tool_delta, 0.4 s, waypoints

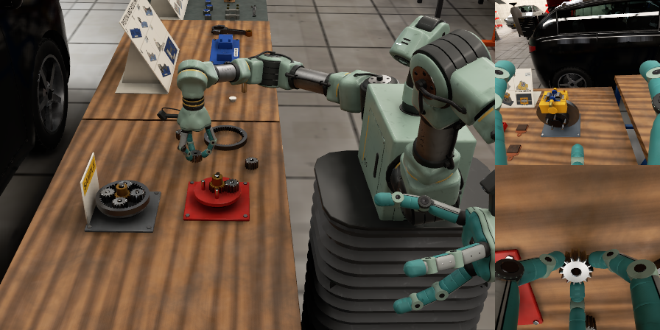R -136 884 1440, 0 100 0, 58 0 82, 32, tips 0 -25 146, 20 11 146, -22 12 145. L 200 492 556, -98 19 -5, -13 -44 89, 142, tips 0 82 147, 71 -41 147, -71 -41 147. Base. Camera 1793, 1 54 84, 100 -2 0

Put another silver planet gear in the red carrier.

R473487402500500514485t500516493i481489490m519488490 L500500500500500500500 B500500500
